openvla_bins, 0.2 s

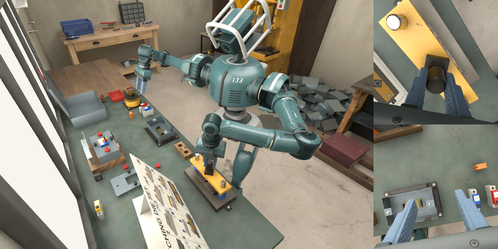R -259 -196 1137, -23 87 44, -55 -49 67, 56. L 95 164 836, 3 79 61, 96 14 -24, 24. Base. Camera 788, -3 -79 -61

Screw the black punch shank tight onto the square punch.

128 128 128 128 128 128 129 128 128 128 128 128 129 0 128 128 128
